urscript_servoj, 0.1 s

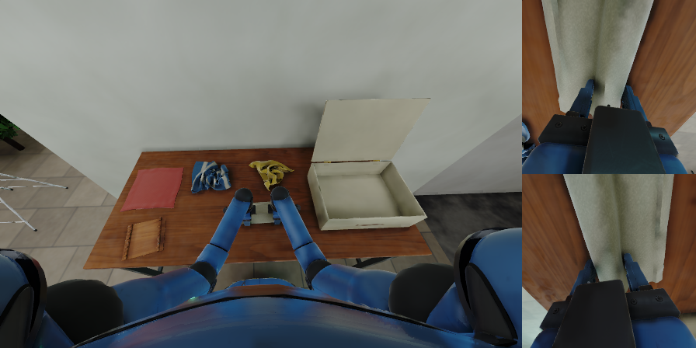R joints -17 7 85 0 -92 -73, 462 -97 15, 0 0 -100, 100 0 0, 54. L joints -23 9 82 0 -91 -67, 461 53 15, 0 0 -100, -100 1 0, 54. Torso joints 756. Base. Camera 104 -3 874, 60 -2 -80, -4 -100 0
servoj([-0.3014, 0.1244, 1.4775, -0.0001, -1.6056, -1.2692]) # right
rq_move(108) # right
servoj([-0.4028, 0.1637, 1.4292, 0.0031, -1.5929, -1.1736]) # left
rq_move(110) # left
set_torso([0.756])
set_base([0.000, 0.000, 0.0000])

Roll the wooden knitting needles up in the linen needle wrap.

servoj([-0.3012, 0.1247, 1.4793, 0.0000, -1.6079, -1.2694]) # right
rq_move(121) # right
servoj([-0.4026, 0.1641, 1.4310, 0.0032, -1.5952, -1.1738]) # left
rq_move(121) # left
set_base([0.000, 0.000, 0.0002])
